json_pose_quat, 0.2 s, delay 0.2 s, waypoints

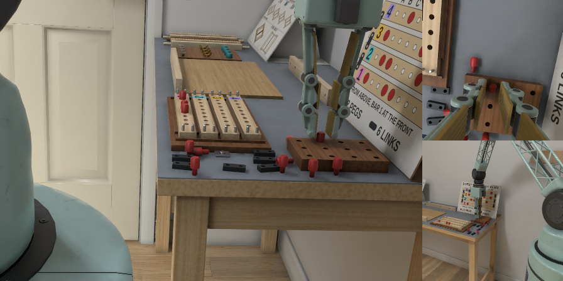R 640 -444 55, -1 0 -100, -1 -100 0, 24. Camera -285 -147 327, 94 -12 -32, -10 -99 6
{"arm": {"position": [0.640, -0.444, 0.055], "rotation": [0.001, -1.000, 0.004, 0.003], "gripper": 0.024}}

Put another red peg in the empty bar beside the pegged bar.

{"arm": {"position": [0.640, -0.444, 0.048], "rotation": [-0.004, -1.000, 0.004, -0.001]}}
